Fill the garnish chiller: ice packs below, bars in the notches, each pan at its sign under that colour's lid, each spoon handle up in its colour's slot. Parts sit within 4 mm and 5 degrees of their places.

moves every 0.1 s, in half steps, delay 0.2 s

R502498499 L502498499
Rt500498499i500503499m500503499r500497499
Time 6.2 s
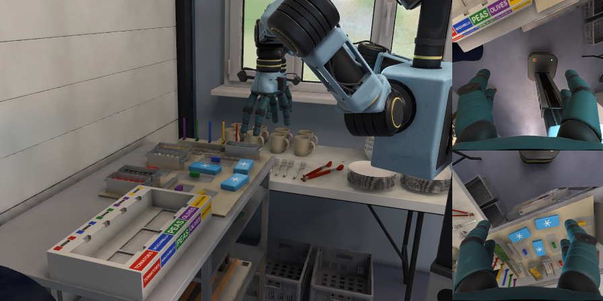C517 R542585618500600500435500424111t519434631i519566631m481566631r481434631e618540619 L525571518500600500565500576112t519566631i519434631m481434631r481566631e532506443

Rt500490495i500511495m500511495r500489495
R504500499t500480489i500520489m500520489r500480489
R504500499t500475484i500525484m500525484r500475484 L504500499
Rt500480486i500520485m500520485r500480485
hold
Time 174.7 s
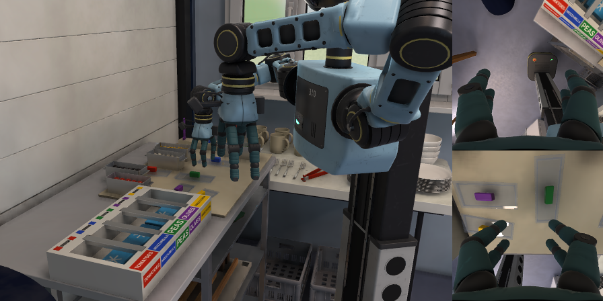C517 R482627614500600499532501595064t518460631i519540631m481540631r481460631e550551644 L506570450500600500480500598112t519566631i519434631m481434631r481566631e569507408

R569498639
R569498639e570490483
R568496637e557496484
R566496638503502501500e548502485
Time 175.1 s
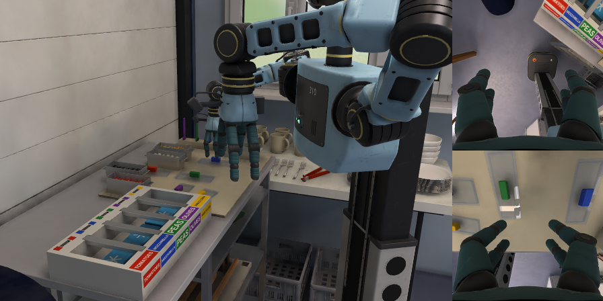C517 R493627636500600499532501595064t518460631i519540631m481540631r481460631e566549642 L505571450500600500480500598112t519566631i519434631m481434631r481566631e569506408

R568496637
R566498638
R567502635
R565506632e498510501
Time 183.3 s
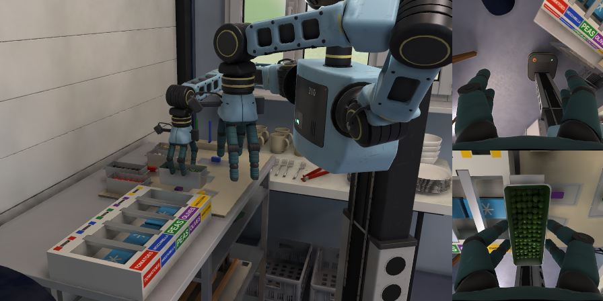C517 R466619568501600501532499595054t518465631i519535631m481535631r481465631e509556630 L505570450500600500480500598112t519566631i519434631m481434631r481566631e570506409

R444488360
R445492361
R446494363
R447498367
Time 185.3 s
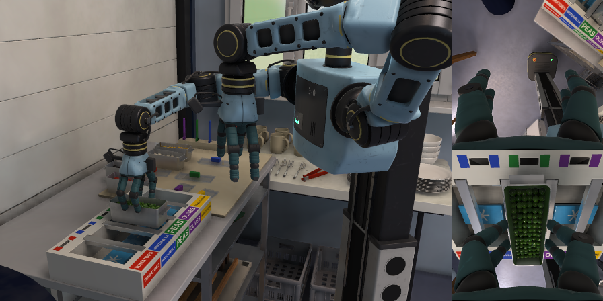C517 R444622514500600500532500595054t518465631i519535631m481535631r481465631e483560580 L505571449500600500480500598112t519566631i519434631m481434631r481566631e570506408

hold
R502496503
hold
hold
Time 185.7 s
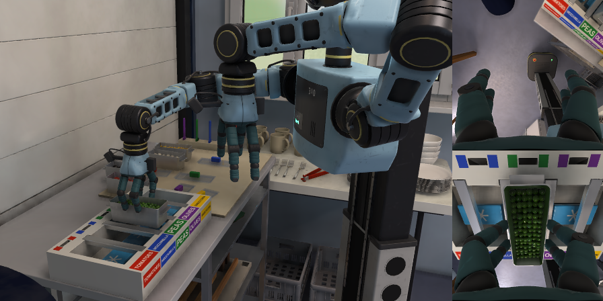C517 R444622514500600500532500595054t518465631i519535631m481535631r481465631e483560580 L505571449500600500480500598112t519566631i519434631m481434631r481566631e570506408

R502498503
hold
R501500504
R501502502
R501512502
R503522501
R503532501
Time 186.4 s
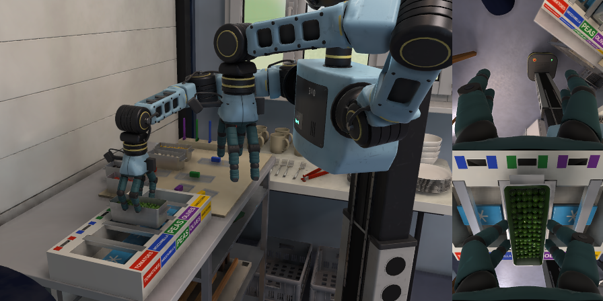C517 R443622514500600500532500595054t518465631i519535631m481535631r481465631e483560580 L505571450500600500480500598112t519566631i519434631m481434631r481566631e570506408

R502538503
R502538503
R502534503
R504524502
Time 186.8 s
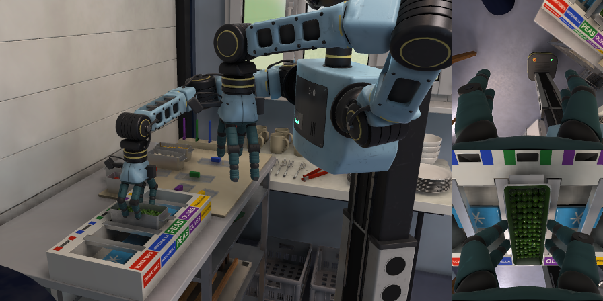C517 R443628514500600500532500595054t518465631i519535631m481535631r481465631e483562580 L505571449500600500480500598112t519566631i519434631m481434631r481566631e570506408

R503514501
hold
hold
hold
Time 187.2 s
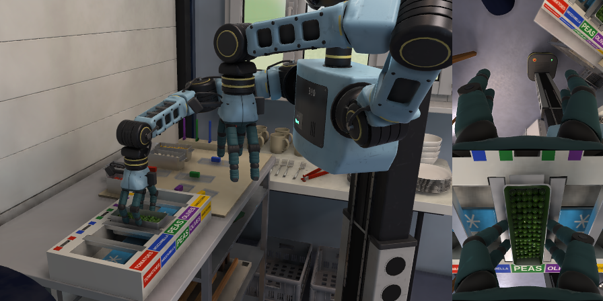C517 R443632514500600500532500595054t518465631i519535631m481535631r481465631e483564579 L505571449500600500480500598112t519566631i519434631m481434631r481566631e570506408

Rt500508499i500488498m500487498r500513498
R502498503t500503500i500496500m500496500r500504500
Rt500499500i500501500m500501500r500499500
R502494503t500497500i500503500m500503500r500497500
R501482502t500496500i500503500m500503500r500497500
R501468502
R501460502r500498500
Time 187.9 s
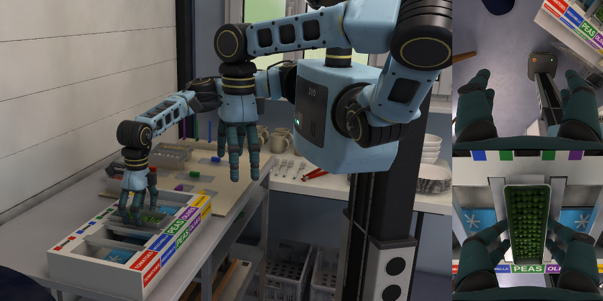C517 R443632514500600500532500595058t518463631i519537631m481537631r481463631e483564579 L506571449500600500480500598112t519566631i519434631m481434631r481566631e570506408

R503460501
R504472502
hold
R501492502
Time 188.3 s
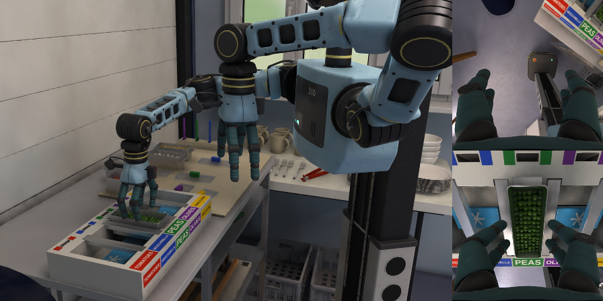C517 R443627514500600500532500595062t518460631i519539631m481539632r481461631e483562580 L506571449500600500480500598112t519566631i519434631m481434631r481566631e570506408

R501496502
hold
hold
B499499503
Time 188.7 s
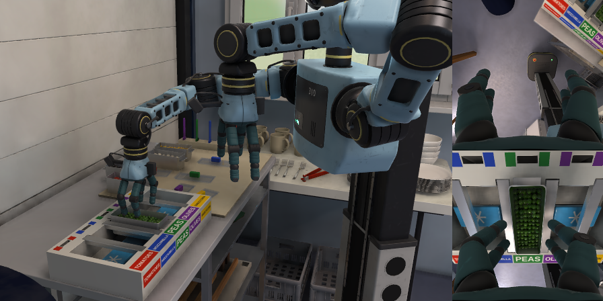C517 R443625514500600500532500595062t518460631i519539631m481539632r481461631e483561580 L506571449500600500480500598112t519566631i519434631m481434631r481566631e570506408

B496496513
B492491528
B488486542
B485482554
B482479563
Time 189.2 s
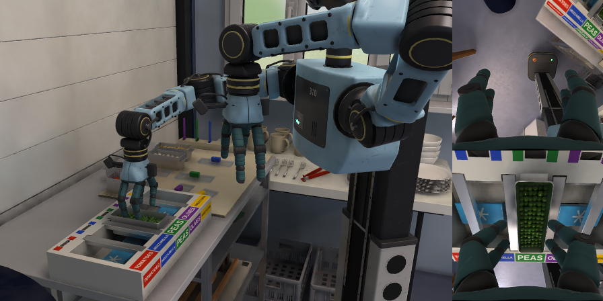C517 R445625511500600500528500596062t518460631i519539631m481539632r481461631e482561578 L509571448500600500476500597112t519566631i519434631m481434631r481566631e576506410

B481477570
B480476573
B480476573
B481477569
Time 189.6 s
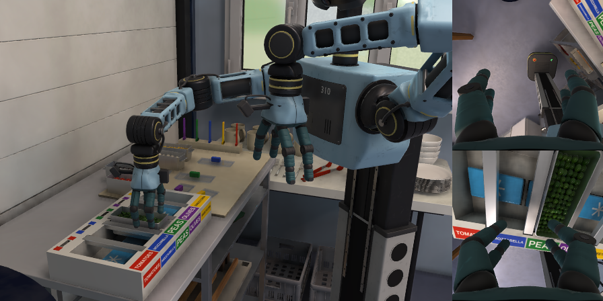C517 R454625497500600500510500599062t518460631i519539631m481539632r481461631e478561570 L529570447500600500459500591112t519566631i519434631m481434631r481566631e601506421

B483479563
B485483554
B488487542
B492491529
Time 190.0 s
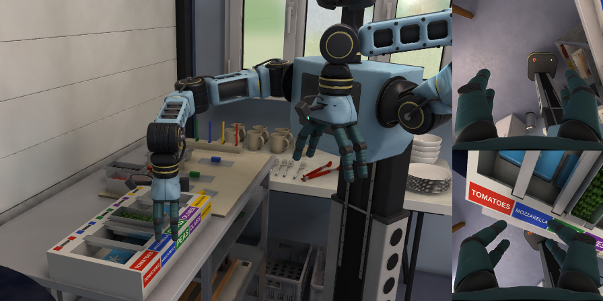C517 R468625483500600500489500599062t518460631i519539631m481539632r481461631e476561559 L551570450500600500441500581112t519566631i519434631m481434631r481566631e626506439

B496495514
hold
hold
hold
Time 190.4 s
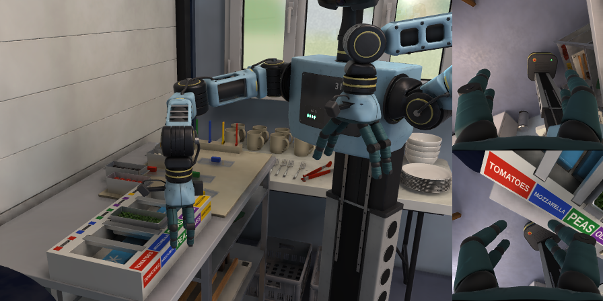C517 R475625478500600500480500598062t518460631i519539631m481539632r481461631e476561554 L561570453500600500434500575112t519566631i519434631m481434631r481566631e637506449

hold
hold
hold
hold
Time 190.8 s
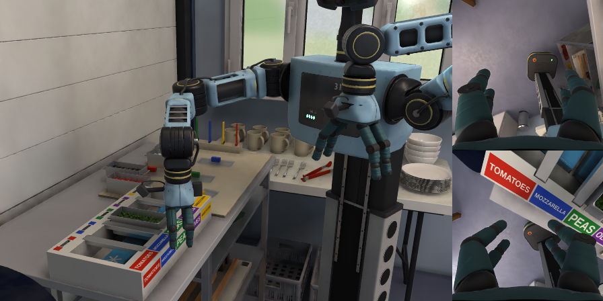C517 R474625478500600500480500598062t518460631i519539631m481539632r481461631e476561554 L560571452500600500434500575112t519566631i519434631m481434631r481566631e637506449

hold
R493490522500502500500i500501500m500501500r500499500
R484482544500504500500
R466480580500508500500
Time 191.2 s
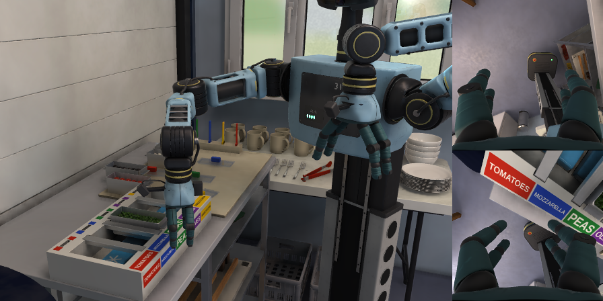C517 R474625478500600500480500598062t518460631i519539631m481539632r481461631e476561554 L561571453500600500434500575112t519566631i519434631m481434631r481566631e637506449

R454486609500512500500
R444494627500514500500
R441500636500514500500
R439504640502514499500
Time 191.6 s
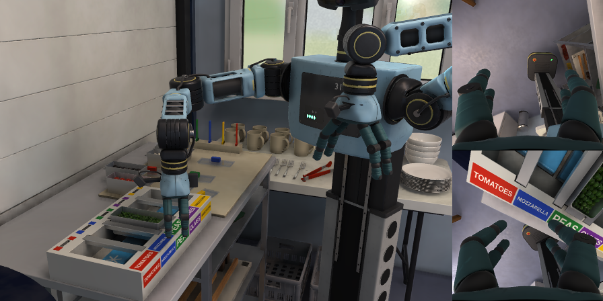C517 R470622487499600500484500599063t518460631i519540631m481540632r481460631e472560564 L561571452500600500434500575112t519566631i519434631m481434631r481566631e637506449

R440504642502514499500
R440504642502514499500
R440502642502514499500
R442502641502514499500
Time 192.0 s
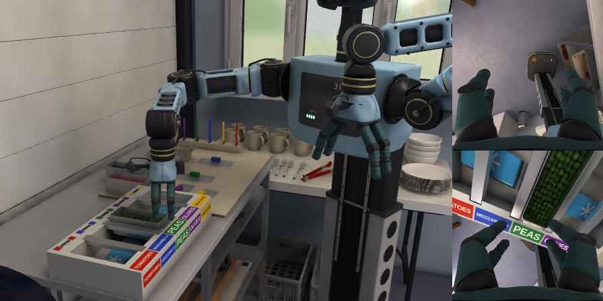C517 R460622508500600499491501600063t518460631i519540631m481540632r481460631e469559585 L560571453500600500434500575112t519566631i519434631m481434631r481566631e637506449

R442504641502514499500
R442504641502514499500
R440502639502516499500
R440502639502516499500
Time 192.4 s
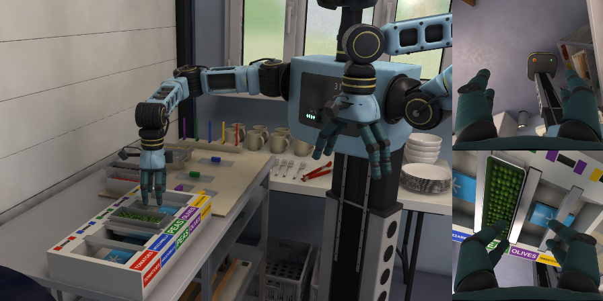C517 R451623531500600499499501600063t518460631i519540631m481540632r481460631e471558604 L560570453500600500434500575112t519566631i519434631m481434631r481566631e637506449

R440502639501516502500
R440502639501514502500
R442502641501514502500
R443502640503514501500
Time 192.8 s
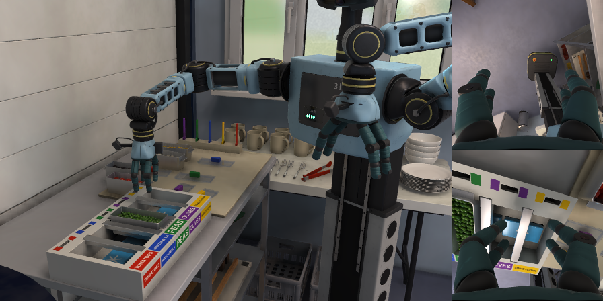C517 R441624552501600499507501600063t518460631i519540631m481540632r481460631e478556619 L560570453500600500434500575112t519566631i519434631m481434631r481566631e637506449

R442502638501514502500
R442502638501514502500
R442502638500514500500
R440502639500514500500
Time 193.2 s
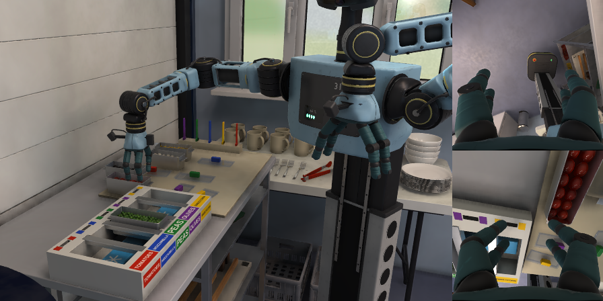C517 R431624574500600500515500599063t518460631i519540631m481540632r481460631e484554628 L560570453500600500434500575112t519566631i519434631m481434631r481566631e636506449

R442504638501516502500
R443506635503514501500
R445510632503514501500
R451516618501512502500
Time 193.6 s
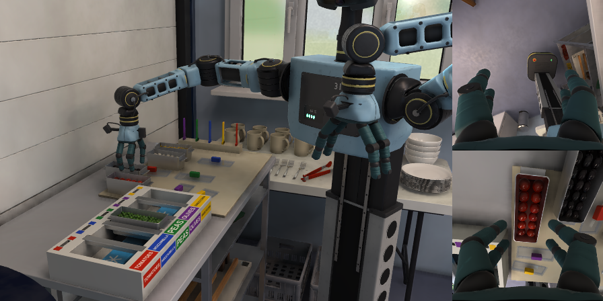C517 R421625596501600499523501597063t518460631i519540631m481540632r481460631e487553632 L560570453500600500434500575112t519566631i519434631m481434631r481566631e636506449

R459522601501510502500
R470526572501508502500
R481528548
R490522525
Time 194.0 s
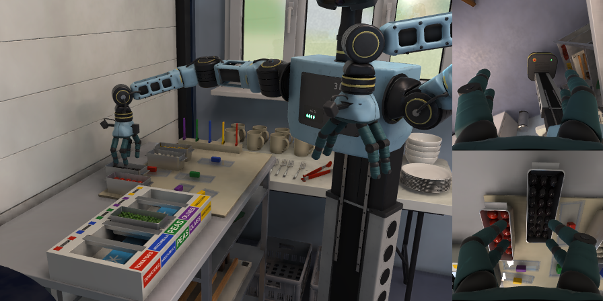C517 R413628616501600499530501596063t518460631i519540631m481540632r481460631e486554630 L560570453500600500434500575112t519566631i519434631m481434631r481566631e636506449

hold
hold
hold
hold
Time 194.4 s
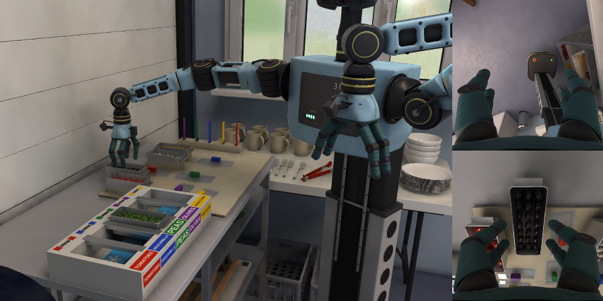C517 R410632622501600499532500595063t518460631i519540631m481540632r481460631e484556627 L560570453500600500434500575112t519566631i519434631m481434631r481566631e636506449

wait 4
R505496497
hold
hold
hold
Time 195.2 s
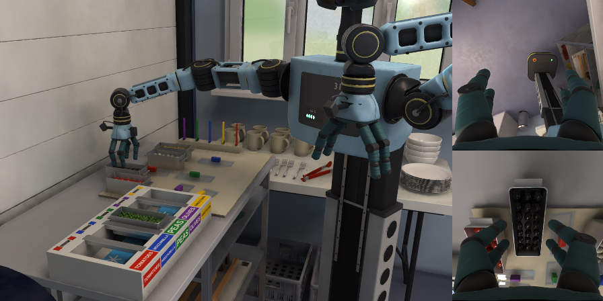C517 R410632622501600500532500595063t518460631i519540631m481540632r481460631e484556627 L560570453500600500434500575112t519566631i519434631m481434631r481566631e636506449

R503498498
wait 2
R506500501501502502500
hold
R504502502500502500500
R504504502
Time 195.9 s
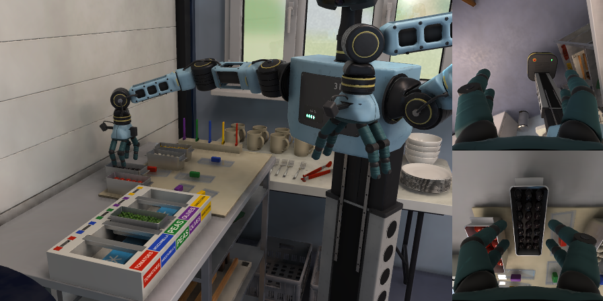C517 R410632622500600500532500595063t518460631i519540631m481540632r481460631e484556628 L560570453500600500434500575112t519566631i519434631m481434631r481566631e636506449

R503514501
R503524501
R503530501
R503532501
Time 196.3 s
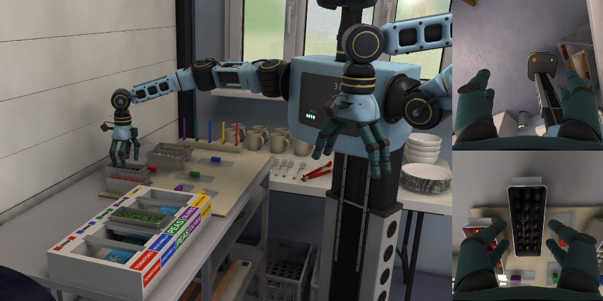C517 R411633622500600500533500595063t518460631i519540631m481540632r481460631e484556628 L560570453500600500434500575112t519566631i519434631m481434631r481566631e636506449

R504524499
R503514498
hold
hold
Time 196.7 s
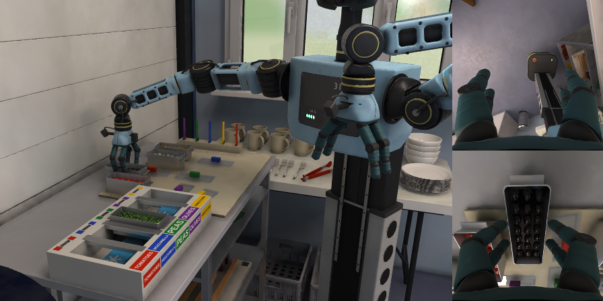C517 R410638622501600500533500595063t518460631i519540631m481540632r481460631e483558626 L560570453500600500434500575112t519566631i519434631m481434631r481566631e636506449

R503500501
Rt500505500i500495500m500496500r500505500
hold
Rt500505500
Rt500501500i500499500m500499500r500501500
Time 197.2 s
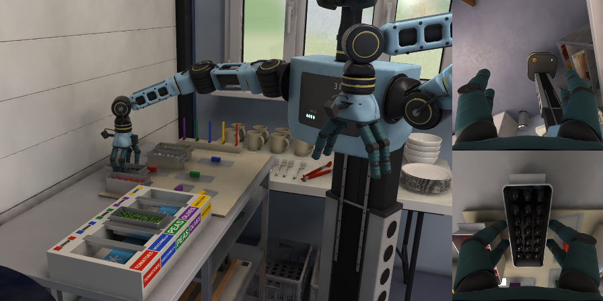C517 R411639622501600500533500595062t518461631i519539631m481540632r481460631e483558626 L560570453500600500434500575112t519566631i519434631m481434631r481566631e636506449

Rt500510499i500484498m500485498r500515498
Rt500519495i500470492m500470492r500529492
Rt500525493i500462488m500463488r500536488
Rt500520495i500468491m500469491r500530491
R503492501t500515497i500475494m500476494r500524494
R503486501t500511498i500480496m500481496r500518496
R503478501t500509499i500484497m500485497r500514498
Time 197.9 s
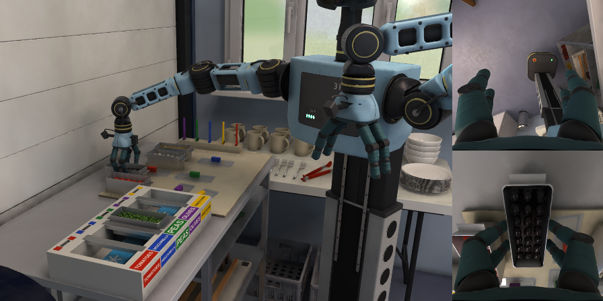C517 R410639622501600500533500595052t518466630i519535631m481535631r481466631e483558626 L560570453500600500434500575112t519566631i519434631m481434631r481566631e636506449

R504474499t500508499i500486498m500487498r500512498
R504478499t500507499i500487498m500488498r500512498
R503484498t500508499m500487498
R502488499t500509499i500485498m500486498r500514498
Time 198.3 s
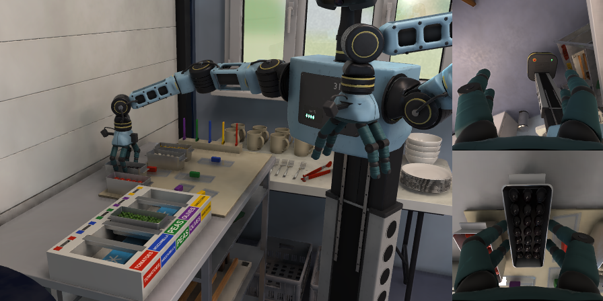C517 R410637622501600500533500594054t518465631i519535631m481535631r481465631e483557627 L560570453500600500434500575112t519566631i519434631m481434631r481566631e637506449

Rt500510499i500484497m500485498r500515498
Rm500484497r500516497
hold
Rm500485497
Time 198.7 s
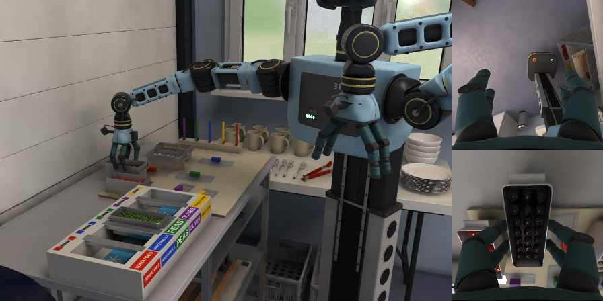C517 R410636622501600500533500595054t518465631i519535631m481535631r481465631e483557627 L560570453500600500434500575112t519566631i519434631m481434631r481566631e637506449

R506482498
R505460497r500515498
R512434482
R523414459
R535410429
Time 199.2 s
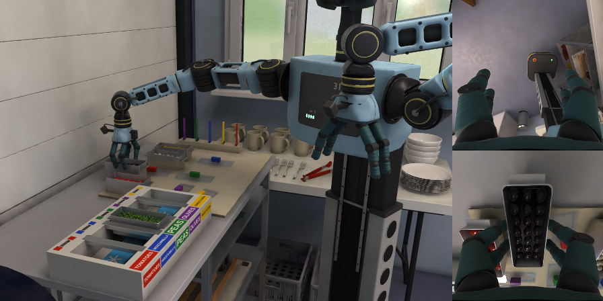C517 R410634622501600500533500594054t518465631i519535631m481535631r481465631e484556628 L560570453500600500434500575112t519566631i519434631m481434631r481566631e637506449

R547418404501500502500
R554436386
R559452375
R563466370
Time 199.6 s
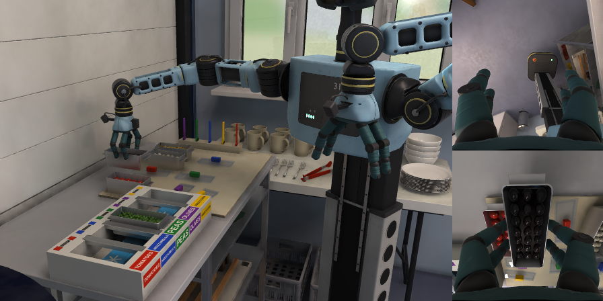C517 R414621613500600500533500595054t518465631i519535631m481535631r481465631e488553632 L560570453500600500434500575112t519566631i519434631m481434631r481566631e637506449

R564478365
R564486365
R566492364
R566494364
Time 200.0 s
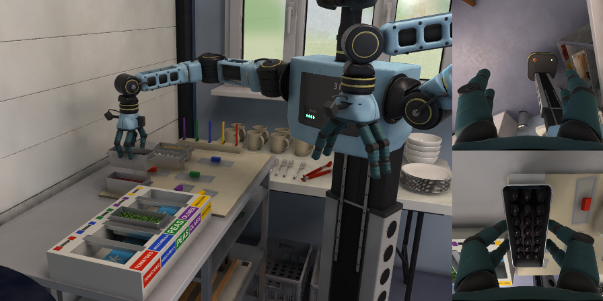C517 R423615593499600501533500594054t518465631i519535631m481535631r481465631e489552633 L560570453500600500434500575112t519566631i519434631m481434631r481566631e636506449

R566496364
R566498364
R566498364e456518440
R566500366e454516430
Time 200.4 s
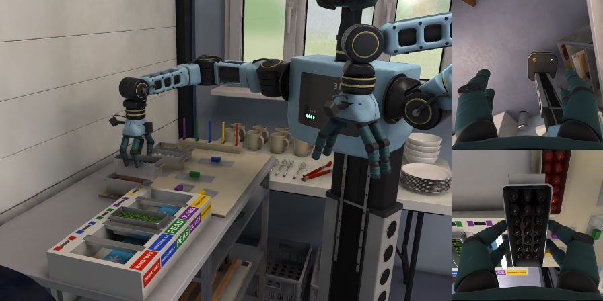C517 R433614572499600501533500594054t518465631i519535631m481535631r481465631e484553629 L560570453500600500434500575112t519566631i519434631m481434631r481566631e636506449

R563504370e456514426
R558510381t500511499i500483497m500484498r500517497
R551514395
R542520418
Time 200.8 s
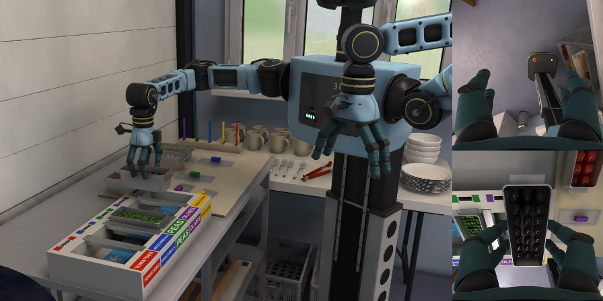C517 R443615551500600501533500594054t518465631i519535631m481535631r481465631e478556619 L560570453500600500434500575112t519566631i519434631m481434631r481566631e636506449

R531526441
R520522465
R511514483
hold
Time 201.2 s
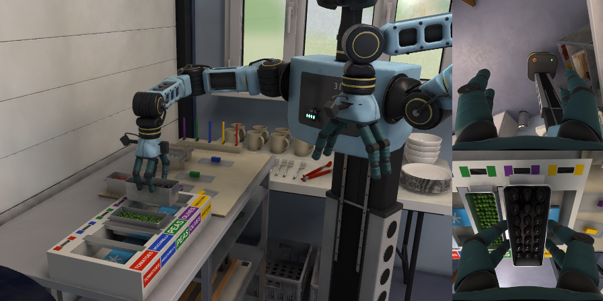C517 R449619536500600501533499594054t518465631i519535631m481535631r481465631e473559609 L560571453500600500434500575112t519566631i519434631m481434631r481566631e637506449

hold
hold
hold
hold
